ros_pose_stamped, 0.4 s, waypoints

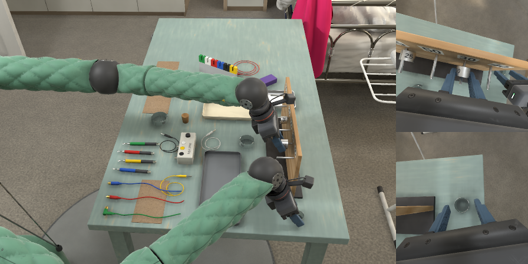R 1044 -378 32, 48 -6 -87, -13 -99 0, 57. L 1062 -198 134, 44 -15 -89, -32 -95 0, 29. Base. Camera 638 -993 978, 16 73 -67, 97 -24 -4
right_pose: {position: {x: 1.0439, y: -0.3785, z: 0.0322}, orientation: {x: 0.966, y: -0.065, z: 0.251, w: 0.015}}
right_gripper: {position: 0.0570}
left_pose: {position: {x: 1.0623, y: -0.1982, z: 0.1338}, orientation: {x: 0.959, y: -0.155, z: 0.236, w: 0.039}}
left_gripper: {position: 0.0290}
base: {forward: 0.0000, left: 0.0000, turn_left: 0.000}

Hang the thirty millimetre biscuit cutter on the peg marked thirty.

right_pose: {position: {x: 1.0499, y: -0.3787, z: 0.0202}, orientation: {x: 0.965, y: -0.065, z: 0.252, w: 0.016}}
left_pose: {position: {x: 1.0715, y: -0.2009, z: 0.1263}, orientation: {x: 0.958, y: -0.155, z: 0.238, w: 0.038}}
left_gripper: {position: 0.0200}
